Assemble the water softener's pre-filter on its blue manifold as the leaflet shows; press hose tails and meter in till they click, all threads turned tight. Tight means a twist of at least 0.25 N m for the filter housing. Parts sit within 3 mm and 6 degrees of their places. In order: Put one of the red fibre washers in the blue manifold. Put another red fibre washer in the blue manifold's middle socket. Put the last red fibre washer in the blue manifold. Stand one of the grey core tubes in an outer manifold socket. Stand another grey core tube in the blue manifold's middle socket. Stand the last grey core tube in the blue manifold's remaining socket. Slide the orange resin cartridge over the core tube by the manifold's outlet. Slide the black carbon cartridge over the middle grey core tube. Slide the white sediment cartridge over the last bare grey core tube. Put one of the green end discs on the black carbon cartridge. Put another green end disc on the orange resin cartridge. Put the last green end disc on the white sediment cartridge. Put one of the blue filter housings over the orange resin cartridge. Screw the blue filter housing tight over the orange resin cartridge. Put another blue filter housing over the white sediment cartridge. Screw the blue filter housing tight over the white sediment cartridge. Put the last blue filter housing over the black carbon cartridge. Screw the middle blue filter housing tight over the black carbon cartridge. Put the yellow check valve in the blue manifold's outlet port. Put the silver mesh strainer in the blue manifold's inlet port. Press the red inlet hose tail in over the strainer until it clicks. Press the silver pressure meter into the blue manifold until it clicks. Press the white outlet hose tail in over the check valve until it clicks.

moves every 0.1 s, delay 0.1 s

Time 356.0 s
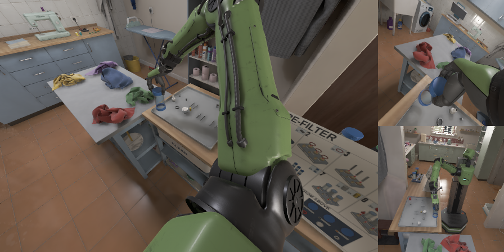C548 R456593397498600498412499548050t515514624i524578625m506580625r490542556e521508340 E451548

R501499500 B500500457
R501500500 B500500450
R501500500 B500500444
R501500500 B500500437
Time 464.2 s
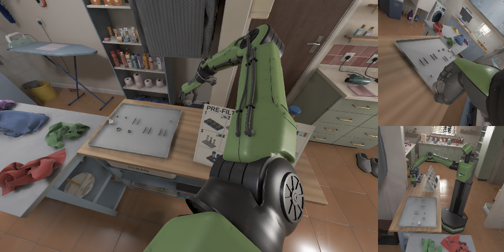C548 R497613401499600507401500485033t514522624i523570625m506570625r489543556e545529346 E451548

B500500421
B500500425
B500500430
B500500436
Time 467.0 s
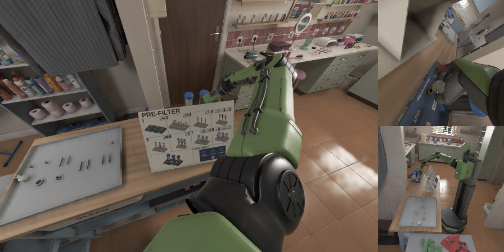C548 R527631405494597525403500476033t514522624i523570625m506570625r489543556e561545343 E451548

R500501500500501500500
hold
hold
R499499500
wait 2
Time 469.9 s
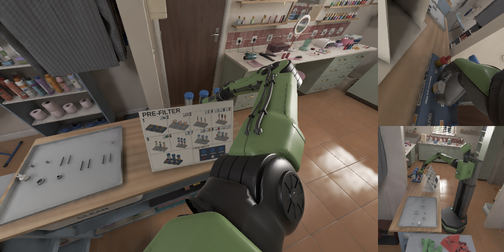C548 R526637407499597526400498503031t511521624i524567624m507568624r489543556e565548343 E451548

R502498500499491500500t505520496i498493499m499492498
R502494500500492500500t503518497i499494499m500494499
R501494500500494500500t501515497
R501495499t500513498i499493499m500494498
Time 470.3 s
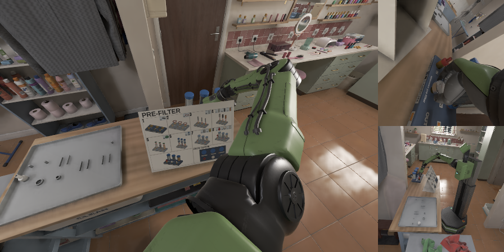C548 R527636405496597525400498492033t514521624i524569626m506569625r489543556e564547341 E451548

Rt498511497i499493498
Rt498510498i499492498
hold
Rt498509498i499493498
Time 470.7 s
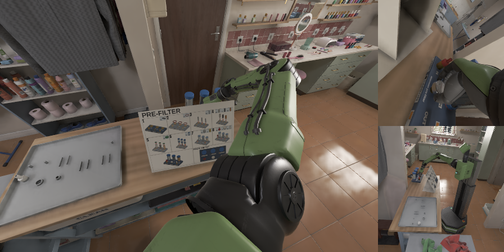C548 R527635405495597524401498490034t514522624i524570626m506570626r489543556e564547341 E451548

Rt497509498
hold
Ri499494499m500494498
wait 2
R500498500t499504499i500497499m500497498
Rt501500500i500499500m500499500
Rt500498500i500501500m500501500
Rt500497500i500503500m500503500
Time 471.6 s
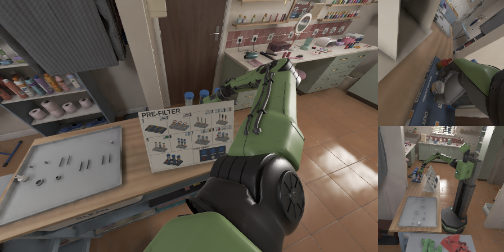C548 R527635405495597525401498490036t514520624i524571626m506571626r489543556e564547341 E451548

Rt500496500i500504500m500504500
Rt500493500i500508500m500508500r500499502
Rt501495500m500507499r500499505
Rm500504499
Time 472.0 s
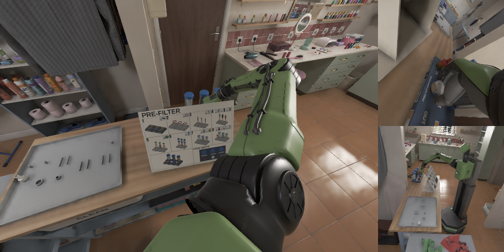C548 R527635405495597525401498490048t513515624i524578626m506578626r489543557e564547341 E451548

Rr501499505
Rt501500500r501499505
Rr500499504
Rr500499503
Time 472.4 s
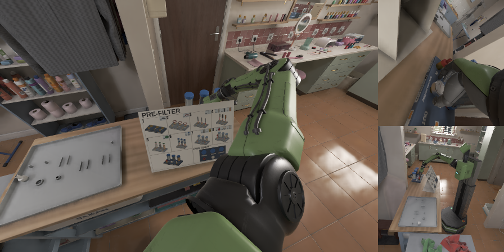C548 R527635405495597525401498490051t515514624i524580626m506580625r490541564e564547341 E451548

hold
hold
R499489500500493500500
R499479500499488500500t500504500i499495500m500496500
R494474501496492501500t500505500m500495500
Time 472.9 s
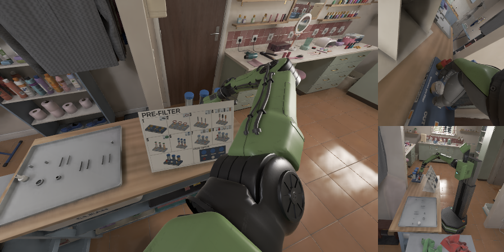C548 R527632405494597524401498483051t515514624i524580626m506580625r490540566e562545342 E451548

R488475500493500502500t500505500i500494500m500495500
R479475500491505503500t500504500m500496500
R471476498491507502500t501508499i500495499m500496499
R463481494491508501500t500502500i500499500m500499500
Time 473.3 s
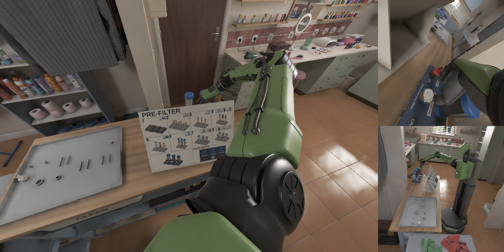C548 R520622405491599514401493484039t515520624i524573626m506574625r490540566e558540344 E451548

R458486491491510501500
R455490492492513499500
R456491495494515498500
R459496497496516497500
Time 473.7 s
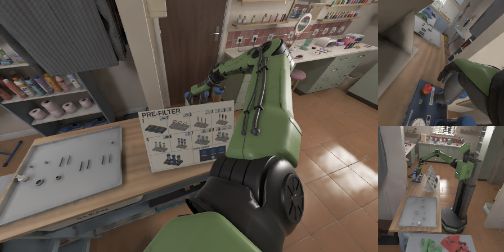C548 R505617402492600504400492498036t515522624i524573626m506573625r490540566e553535345 E451548

R464500497497517497500
R469503497498516497500
R475504497499514497500
R485503498500509499500
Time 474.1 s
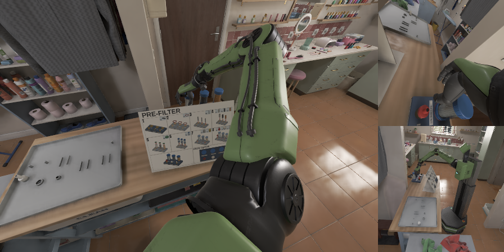C548 R490616400498600500403498522037t515521624i524573626m506573625r490540566e545528346 E451548

hold
hold
R501500499500500500500
hold
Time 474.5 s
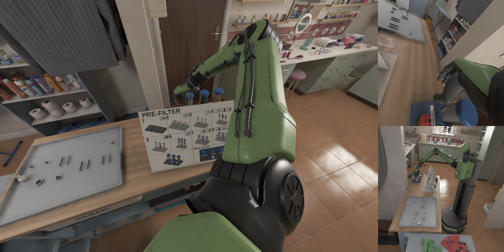C548 R486617400499600500405499530037t515521624i524573626m506573625r490540566e542527346 E451548

hold
B500500504
B500500513
B500500524
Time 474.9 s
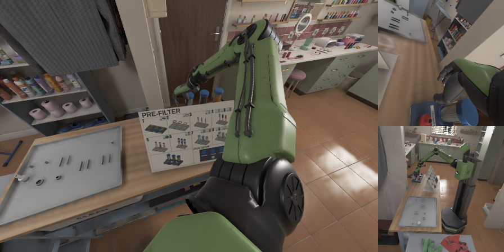C548 R486617400499600500405499530037t515521624i524573626m506573625r490540566e542527346 E451548

R498499500 B500500533
B500500542
B500500550
R499500499 B500500558
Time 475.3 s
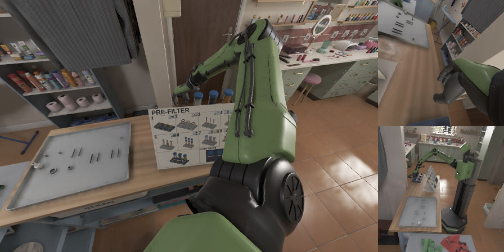C548 R486617400499600500405499530037t515521624i524573626m506573625r490540566e542527346 E451548

B500500564
B500500570
R499499499 B500500575
B500500579
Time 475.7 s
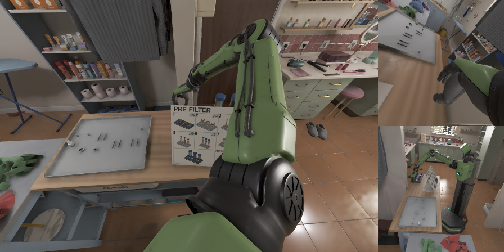C548 R485617400499600500405499530037t515521624i524573626m506573625r490540566e538526347 E451548

B500500581
B500500583
B500500584
B500500583
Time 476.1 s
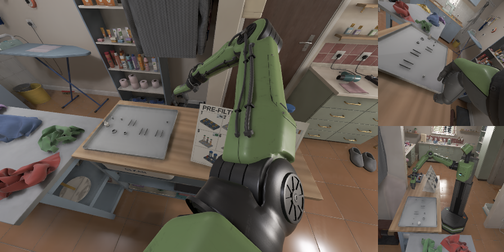C548 R485617400499600500405499530037t515521624i524573626m506573625r490540566e542526346 E451548

B500500581
B500500578
B500500574
B500500569
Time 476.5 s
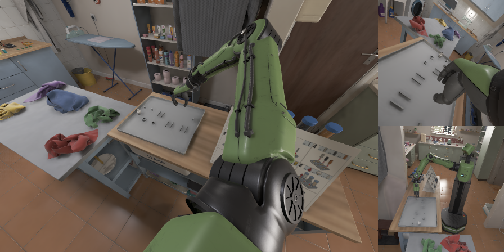C548 R485617400499600500405499530037t515521624i524573626m506573625r490540566e542526346 E451548

B500500562
B500500555
R501500500 B500500548
B500500540
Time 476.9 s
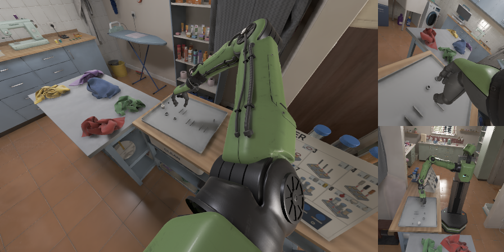C548 R485617400499600500405499530037t515521624i524573626m506573625r490540566e542526346 E451548

B500500530
B500500520
R502500500 B500500511
hold
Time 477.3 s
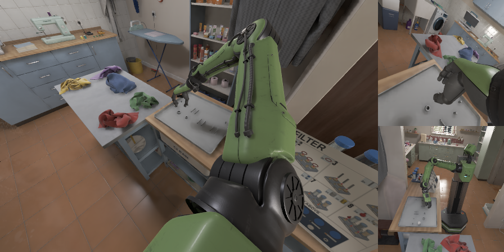C548 R485617400499600500405499530037t515521624i524573626m506573625r490540566e542526346 E451548

hold
hold
hold
R506494512503504503500
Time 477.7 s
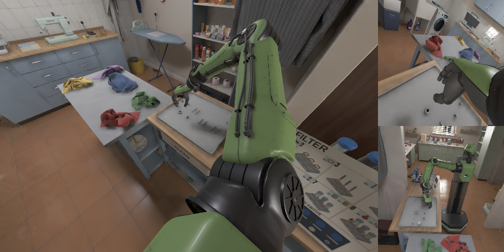C548 R486617400499600500405499530037t515521624i524573626m506573625r490540566e542527346 E451548

R514487524506508507500
R519483531508512509500
R521483532509514509500
R520484532509514508500
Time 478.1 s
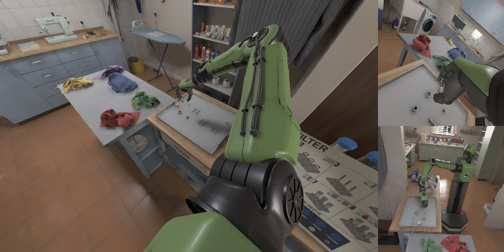C548 R491612410490599510410487542037t515521624i524573626m506573625r490540566e549529345 E451548

R520483532508515508500
R519482531508515508500
R519480530509515507500
R519480529509515507500
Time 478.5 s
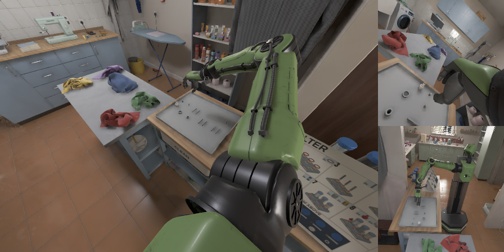C548 R500603426482595527425469559037t515521624i524573626m506573625r490540566e558534342 E451548

R520478528510515507500
R520475527511514507500
R520473525511514507500
R520471523511513507500
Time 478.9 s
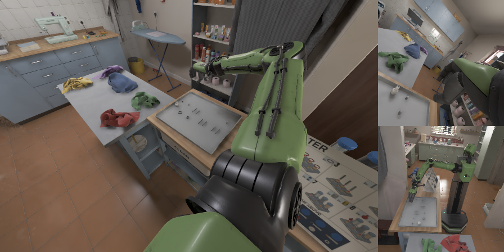C548 R508594437480588542441455566037t515521624i524573626m506573625r490540566e562536341 E451548

R520469521512513506500
R519467520513513505500
R519466517513513505500
R519464515513513505500
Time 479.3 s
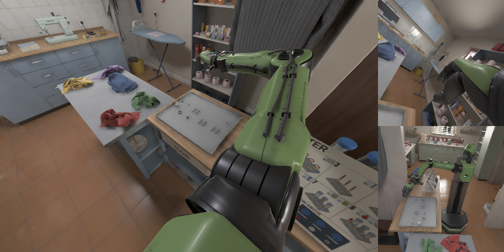C548 R516580447482578560458439567037t515521624i524573626m506573625r490540566e567539338 E451548

R520464512513513504500
R520463509513514503500
R520463507512514503500
R520463504511515503500
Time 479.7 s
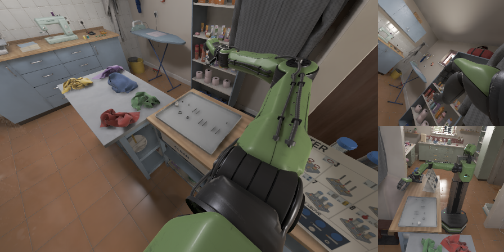C548 R525564452492564576475425561037t515521624i524573626m506573625r490540566e571544337 E451548

R520464501510516503500
R518468498508516503500
R517473496505515503500
R514476495502515503500
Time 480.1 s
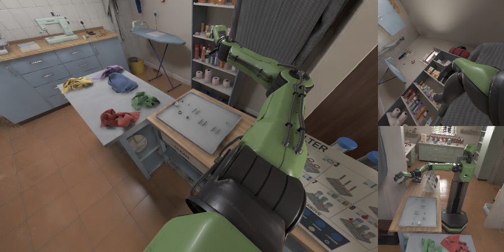C548 R535549452509554584494416555037t515521624i524573626m506573625r490540566e572553336 E451548

R511479493499516504500
R505488491494515505500
R500499490490513505500
R493512490488509505500
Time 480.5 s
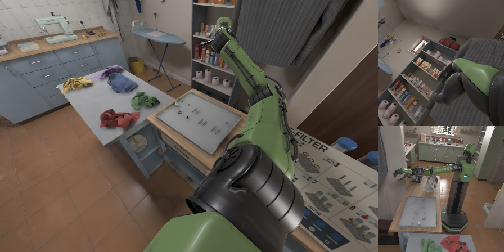C548 R538545449522561576511421561037t515521624i524573626m506573625r490540566e561568341 E451548

R486523491485506505500
R480533493483504506500
R474539495483502506500
R471542495483501506500
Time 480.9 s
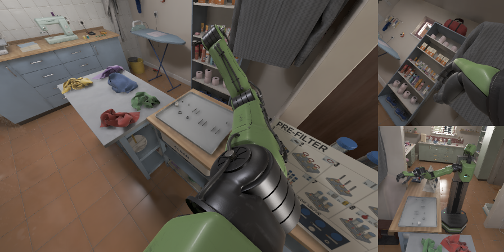C548 R532556446522577560521436574037t515521624i524573626m506573625r490540566e551573344 E451548

R470542495484500506500
R469542495485500506500
R469543496486500507500
R469542496487500507500
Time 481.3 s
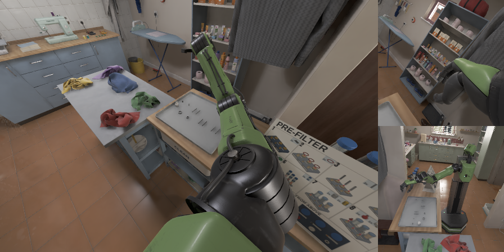C548 R517577443513591539527459587037t515521624i524573626m506573625r490540566e535580346 E451548

R468543496488501508500
R467542495489501508500
R466542495490501508500
R466541495491502509500
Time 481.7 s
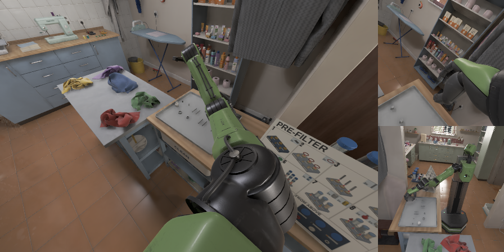C548 R503595440502597523531478592037t515521624i524573626m506573625r490540566e524584346 E451548

R466541496492503510500
R466541496493503510500
R466542495495503510500
R466541495496503510500
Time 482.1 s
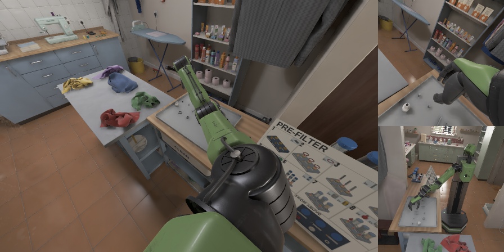C548 R490611438491599513537491593037t515521624i524573626m506573625r490540566e517587345 E451548

R467540495497503510500
R473535495499503509500
R482529496500502506500
R491519499
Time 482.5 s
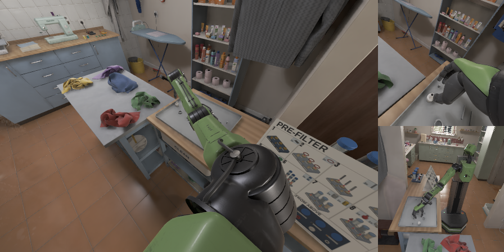C548 R477627436478597511542499591037t515521624i524573626m506573625r490540566e510591342 E451548

R496508500500500501500
R498502500
hold
hold
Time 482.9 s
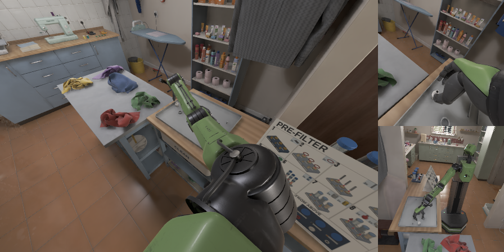C548 R475631436477597510542500591037t515521624i524573626m506573625r490540566e508592341 E451548

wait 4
R501509501500500500500
R502519502500499500500
R502524501
R501523500501498500500
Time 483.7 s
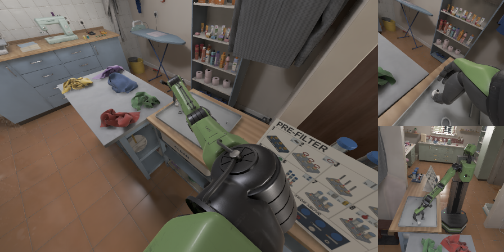C548 R476636437476597510541500591037t515521624i524573626m506573625r490540566e508592341 E451548

R500522500501498500500
R500521499500498500500
R499512500
hold
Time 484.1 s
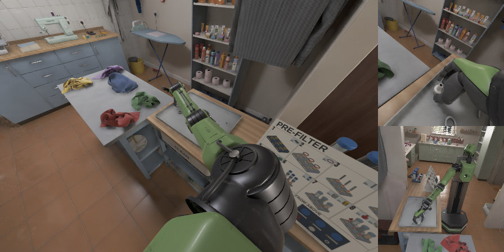C548 R476644437476597510538500592037t515521624i524573626m506573625r490540566e507593340 E451548

R500500500
hold
hold
hold
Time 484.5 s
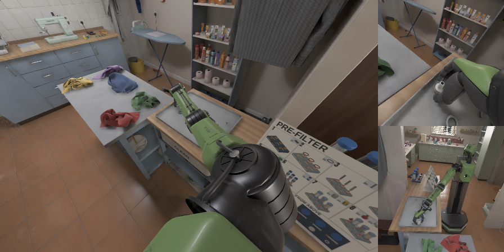C548 R476645437476597510538500592037t515521624i524573626m506573625r490540566e507593340 E451548

Rt500504500i500493499m500495500
hold
Rt500504500i500494500m500495500
Rt500504500i500496500m500495500
Rt500504500i500496500m500495500
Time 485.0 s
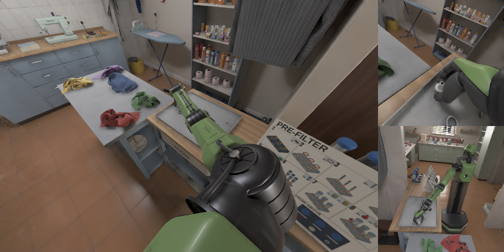C548 R476645437476597510538500592026t515525624i524566625m506568625r490540566e507593340 E451548

Rt500504500i500495500m500495500
Rt500504500i500495500m500495500
Rt500499500i500501500m500495500
Rt500505499i499498499m500498499
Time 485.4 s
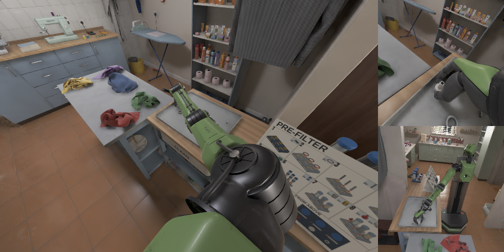C548 R476645437476597510538500592020t515527625i524562626m506562626r490540566e507593340 E451548

Rt501514496i499494498m500496497r500500498
Rt501517495i499493498m500496497r500500497
Rt501515496m500495498
Ri499492498m500493498r500500497
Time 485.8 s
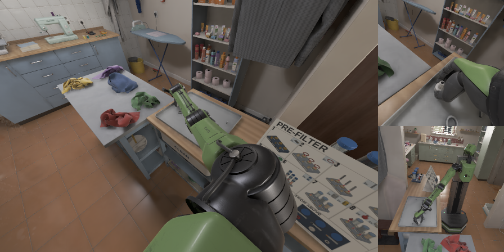C548 R476645437476597510538500592018t515530624i524562625m506562625r490540563e507593340 E451548

Rr500500497
hold
Rt502515496m499493497r500501497
hold
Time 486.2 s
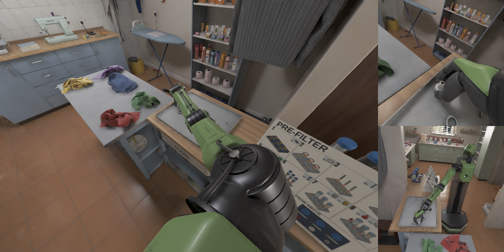C548 R476645437476597510538500592017t515529624i525561626m506562625r490541560e507593340 E451548

R500494500t502516495i498492497m499492496r500501497
R500483500500501499500m500492497
R497472499499500498500t502517495i498491497r500501498
R493464497497497496500
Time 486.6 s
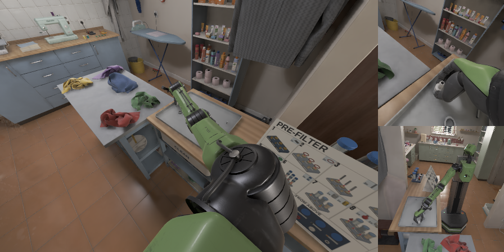C548 R476640437477597510539500592017t515529624i524561625m506562625r490542557e507593340 E451548

R487457496495493495500t502518495r500501499
R484453493494492495500m500492496
R482452490494491496500
R483452488495491496500t502519494i498490497m499491496
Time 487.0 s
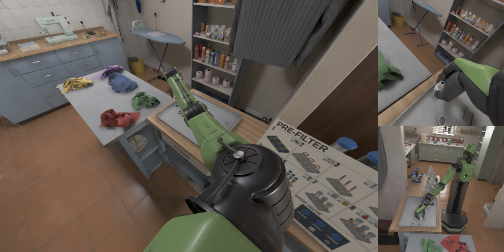C548 R471622434483599501530504595017t515530624i524561625m507562625r490543556e504587343 E451548

R483451487495490497500
R484451486495490497500
R485452484494490498500
R486452482494491498500
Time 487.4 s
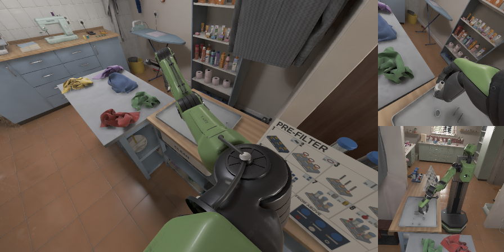C548 R463599427488599491515511598017t515530624i524561625m506562625r490543556e497575345 E451548

R487453481495491499500
R489454480495490499500
R490458481495491499500
R492466484496493500500
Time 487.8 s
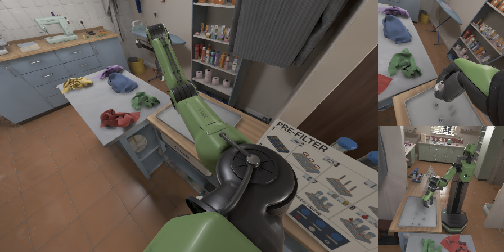C548 R459582420491598483503517598017t515530624i524561625m506562625r490543556e493567346 E451548

R495479489497495500500
R498491495499498500500
R500498499
hold
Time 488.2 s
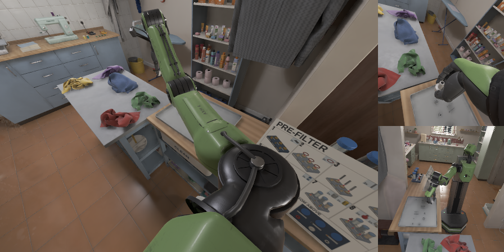C548 R457575416493598480498520598017t515530624i524561625m506562625r490543556e491561346 E451548

hold
R501500500 B498500501
B491500500
B481500500
